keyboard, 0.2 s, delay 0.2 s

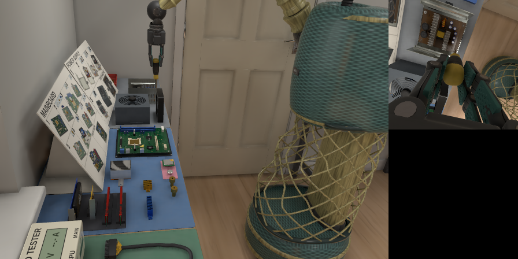R -152 430 1532, 0 100 0, 98 0 19, 28. Base. Camera 638, 3 45 89, 100 -7 0

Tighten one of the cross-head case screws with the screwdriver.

> d2 r1 q25 x27
